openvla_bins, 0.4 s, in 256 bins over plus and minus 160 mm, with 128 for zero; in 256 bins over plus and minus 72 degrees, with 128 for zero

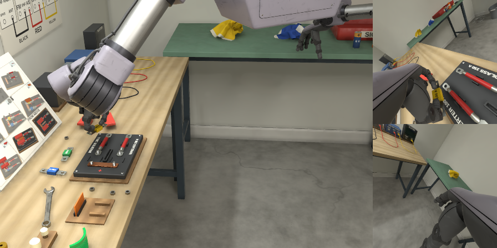R 481 -282 1699, 3 89 46, -42 -40 81, 96, tips 15 -12 123, 26 105 124, 5 106 125, -16 106 122, -40 102 103. L -287 11 1390, 2 89 46, -36 44 -82, 13, tips 15 -27 109, 22 -63 110, 5 -45 62, -12 -43 56, -28 -40 51. Base. Camera 704, -3 -89 -46

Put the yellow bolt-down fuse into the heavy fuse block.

128 128 128 128 128 128 255 128 128 128 128 128 128 128 128 128 128 128 128 128 128 128 133 130 122 128 129 129 0 128 128 128 128 128 128 128 128 128 128 128 128 128 128 128 128 128 128
